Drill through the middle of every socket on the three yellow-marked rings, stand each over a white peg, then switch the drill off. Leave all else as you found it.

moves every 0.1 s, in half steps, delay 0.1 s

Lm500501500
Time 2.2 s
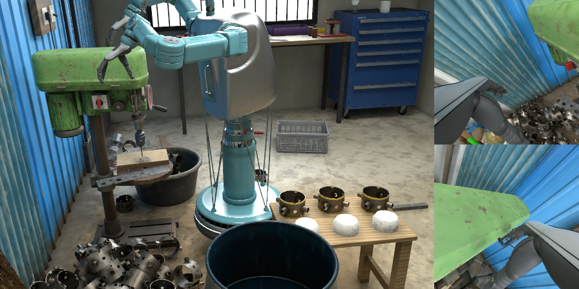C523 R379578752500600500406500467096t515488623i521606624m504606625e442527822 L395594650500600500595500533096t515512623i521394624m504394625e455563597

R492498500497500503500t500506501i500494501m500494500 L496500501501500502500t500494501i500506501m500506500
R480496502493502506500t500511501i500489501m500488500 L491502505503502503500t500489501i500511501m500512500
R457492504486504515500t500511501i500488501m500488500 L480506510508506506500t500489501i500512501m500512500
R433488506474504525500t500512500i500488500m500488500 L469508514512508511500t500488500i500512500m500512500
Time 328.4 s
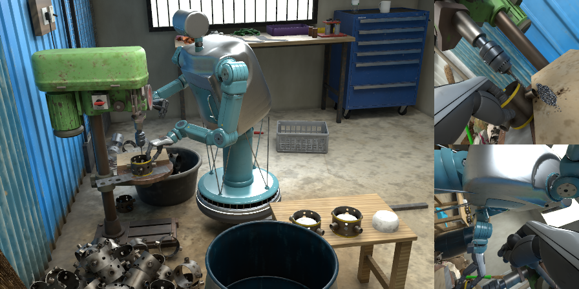C523 R416675771498551414561432459000t514553619i521547625m504545624e455640854 L407713715461588473571547552001t515460624i521446626m505443625e499676693

hold
hold
hold
Lt502491497
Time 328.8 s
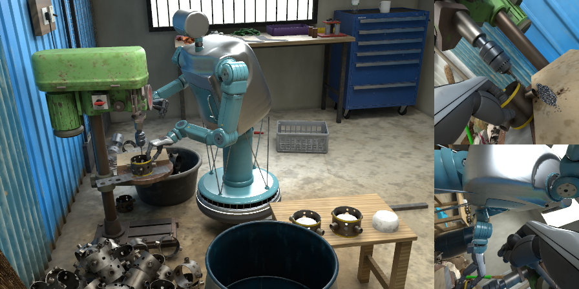C523 R416675771498551414561432459000t514553619i521547625m504545624e455640854 L407713715461588473571547552001t515460624i521446626m505443625e499676693

hold
hold
hold
hold
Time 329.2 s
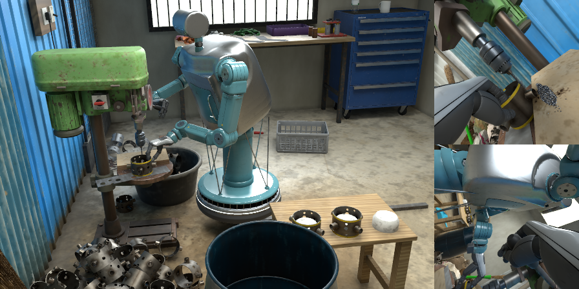C523 R416675771498551414561432459000t514553619i521547625m504545624e455640854 L407713715461588473571547552001t515460624i521446626m505443625e499676693

R483514507499498517500t510509496i497484492m501496498
R465534508500498534500t511520488i496476486m501492495
R450546509500500542500t511526483i496472482m501489493
R446544508501500544500
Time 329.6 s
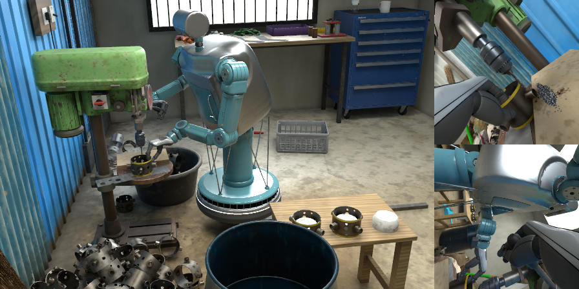C523 R414677771494550414567438459000t515553619i522546624m505545624e454642853 L407713715461588473571547552001t515460624i521446626m505443625e499676693

R450534507501498539500
R459524508501498531500i496475484
R469514507501500523500t511525483
R480508508500500515500
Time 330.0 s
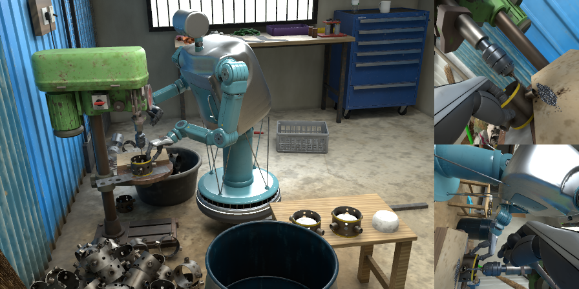C523 R402686771479546414583461459000t514554619i521544623m504542622e449647849 L407713715461588473571547552001t515460624i521446626m505443625e499676693

R483506507500500508500t506524484i496478486
R483508507
hold
hold
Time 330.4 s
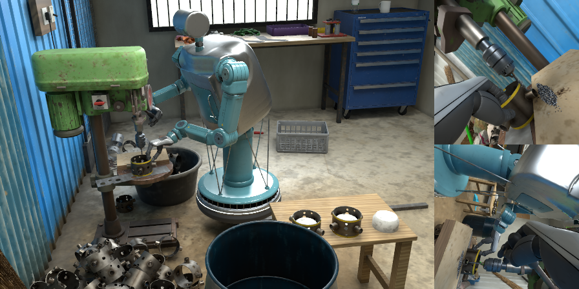C523 R401686771474545415584468457000t514554619i521544623m504543622e450647849 L407713715461588473571548552001t515460624i521446626m505443625e499676693

R485506507499496502500
hold
hold
hold
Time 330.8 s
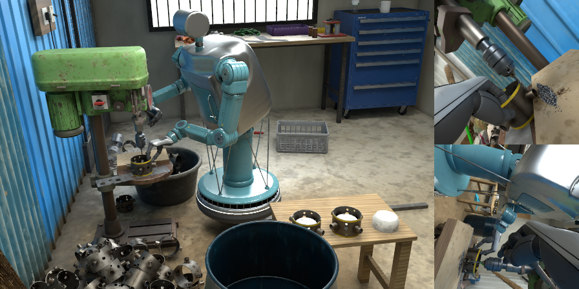C523 R400687771474545415585469457000t514554619i521544623m504543622e450648849 L407713715461588473571548552001t515460624i521446626m505443625e499676693

R487504506498496501500
R485504507
hold
R487506506498496501500
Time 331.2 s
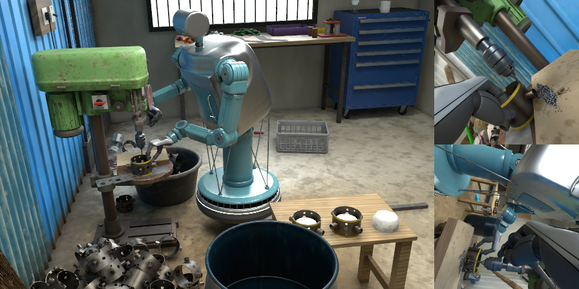C523 R400687771473545415585469457000t514555619i521544623m504542622e450648849 L407713715461588473571548552001t515460624i521446626m505443625e499676693

Rm501494497
R487504506499496502500
R485504507
hold
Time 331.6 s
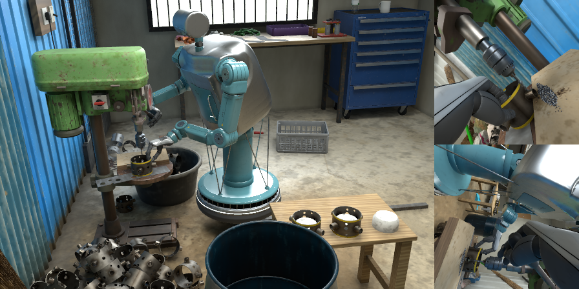C523 R400687771473545415585470457000t514555619i521544623m505539619e450648849 L407713715461588473571548552001t515460624i521446626m505443625e499676693

hold
R487504506
R487504506498494501500
R487504506
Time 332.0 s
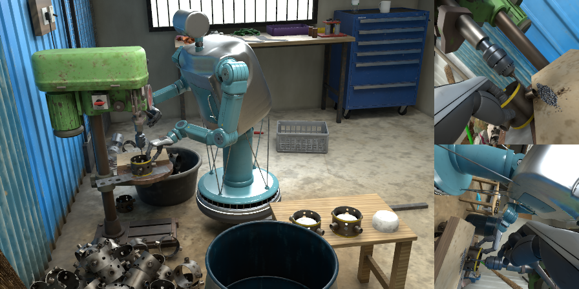C523 R399687771472545415585470457000t514555619i521544623m505539619e450648849 L407713715461588473571548552001t515460624i521446626m505443625e499676693

R485504507498496501500
hold
R487504506499496502500
R487504506
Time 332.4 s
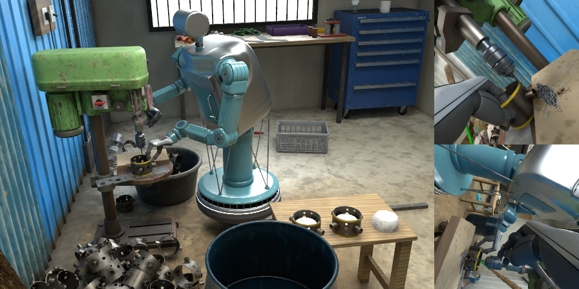C523 R399687771472545415586471457000t514555619i521544623m505539619e449648849 L407713715461588473571548552001t515460624i521446626m505443625e499676693

hold
R487504506
R487504506498496501500
hold
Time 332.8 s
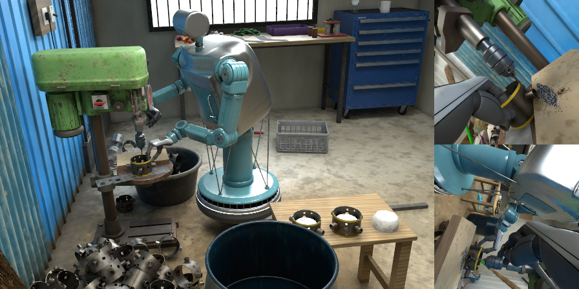C523 R399688771472544415586472457000t514555619i521544623m505539619e449648849 L407713715461588473571548552001t515460624i521446626m505443625e499676693

R486504508
hold
R487504506498496501500
R495498506498494501500i496478487
